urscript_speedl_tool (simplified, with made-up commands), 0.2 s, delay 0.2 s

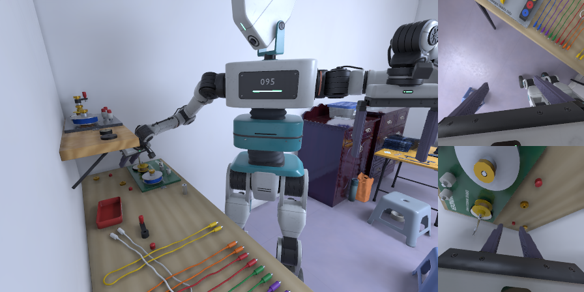R -482 408 991, -59 69 41, -57 0 -82, 46. L 412 197 490, 0 100 0, -96 0 28, 128. Base. Camera 515, -1 32 95, 100 3 0

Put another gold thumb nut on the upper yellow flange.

right: speedl(in_tool([0.092, 0.036, 0.087, -0.05, -0.07, -0.07]), a=5)
right: rq_move(164)
left: speedl(in_tool([0.000, 0.000, 0.000, 0.00, 0.00, 0.00]), a=5)
left: rq_move(0)
set_base([0.000, 0.000, 0.00])
